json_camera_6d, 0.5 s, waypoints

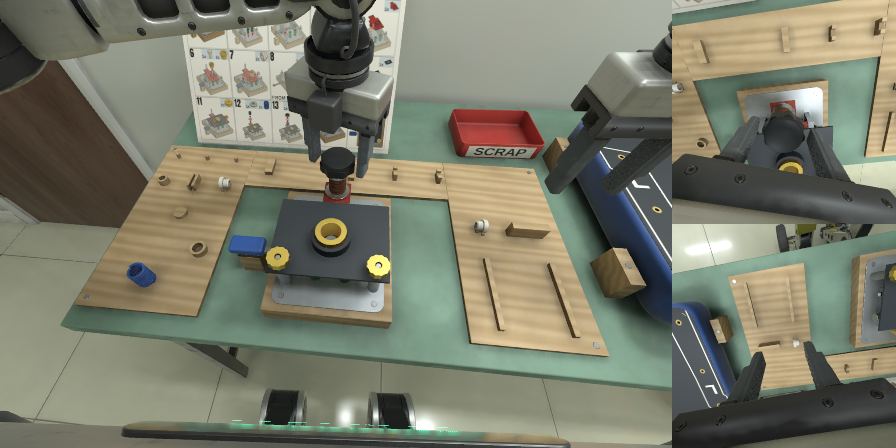R 268 -46 315, 0 57 82, -100 -2 2, 50. L 3 -90 414, 0 58 82, 90 35 -25, 63. Base. Head 2 55. Camera 432, 0 -57 -82
{"right": {"position": [0.268, -0.046, 0.315], "rotation": [-0.027, 0.820, -0.572, -1.000, -0.022, 0.015], "gripper": 0.050}, "left": {"position": [0.003, -0.090, 0.414], "rotation": [0.432, -0.736, 0.522, 0.902, 0.353, -0.249], "gripper": 0.063}, "base": [0.000, 0.000, 0.000], "head": [0.028, 0.960]}

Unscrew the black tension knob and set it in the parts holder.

{"right": {"position": [0.268, -0.046, 0.315], "rotation": [-0.028, 0.819, -0.574, -1.000, -0.023, 0.016], "gripper": 0.050}, "left": {"position": [0.003, -0.091, 0.414], "rotation": [0.330, -0.770, 0.546, 0.944, 0.269, -0.191], "gripper": 0.040}, "base": [0.000, 0.000, 0.000], "head": [0.030, 0.958]}
